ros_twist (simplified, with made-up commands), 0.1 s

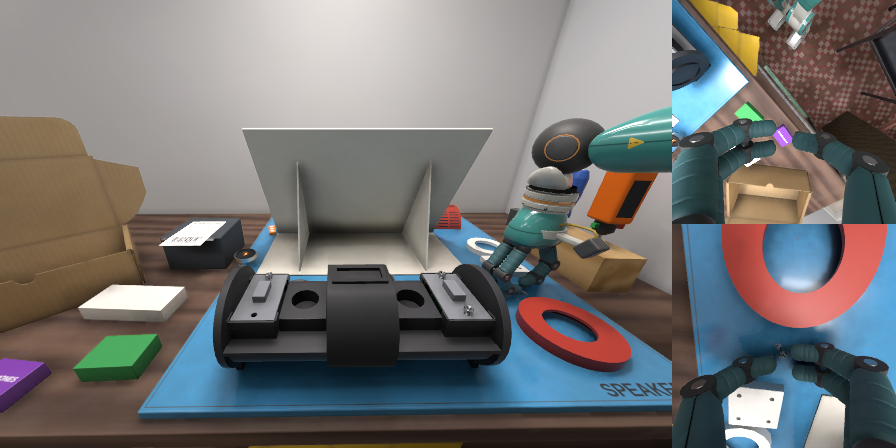R 470 -378 816, -1 0 -100, -5 100 0, 14, tips 0 -16 129, 12 15 130, -12 15 131. L 336 252 998, 1 -1 -100, -63 77 -1, 15, tips 0 17 129, 12 -15 131, -12 -15 131. Base. Head -9 23. Camera 200 -15 1074, 91 -15 -39, -16 -99 0

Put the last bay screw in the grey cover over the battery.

right_twist: {linear: {x: 0.001, y: -0.001, z: -0.004}, angular: {x: 0.00, y: 0.00, z: 0.00}}
right_gripper: {position: 0.014}
right_thumb: {thumb_x: 0.000, thumb_y: 0.000, thumb_z: 0.000}
right_index: {index_x: 0.000, index_y: 0.000, index_z: 0.000}
right_middle: {middle_x: 0.000, middle_y: 0.000, middle_z: 0.000}
left_twist: {linear: {x: 0.000, y: 0.000, z: 0.000}, angular: {x: 0.00, y: 0.00, z: 0.00}}
left_gripper: {position: 0.015}
left_thumb: {thumb_x: 0.000, thumb_y: 0.000, thumb_z: 0.000}
left_index: {index_x: 0.000, index_y: 0.000, index_z: 0.000}
left_middle: {middle_x: 0.000, middle_y: 0.000, middle_z: 0.000}
cmd_vel: {linear: {x: 0.000, y: 0.000}, angular: {z: 0.00}}
head: {pan: 0.00, tilt: 0.00}
